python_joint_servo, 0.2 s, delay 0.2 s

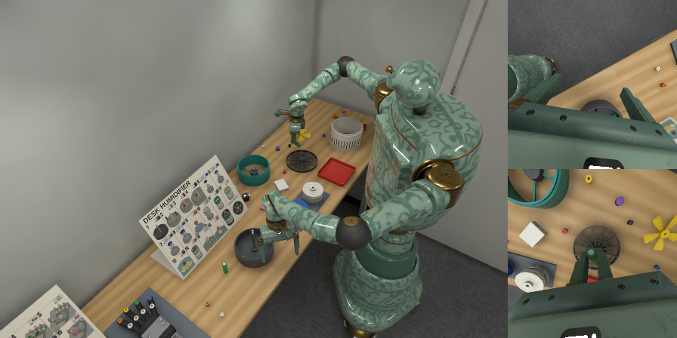R joints 86 76 -99 113 -128 87 21, 403 -395 151, 7 -2 -100, -13 -99 1, 16. L joints 93 29 -106 80 117 -111 8, 526 246 163, -5 34 -94, 98 17 1, 110. Torso joints 377. Base. Camera 582 935 1251, 1 -72 -69, -100 4 -6
right.servo_j([1.505, 1.333, -1.720, 1.972, -2.228, 1.511, 0.371])
right.gripper.move(0.016)
left.servo_j([1.631, 0.513, -1.845, 1.396, 2.044, -1.930, 0.138])
left.gripper.move(0.110)
torso.move(0.377)
base.move(0.000, 0.000, 0.000)

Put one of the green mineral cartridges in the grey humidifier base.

right.servo_j([1.457, 1.321, -1.685, 2.173, -2.267, 1.206, 0.066])
right.gripper.move(0.000)
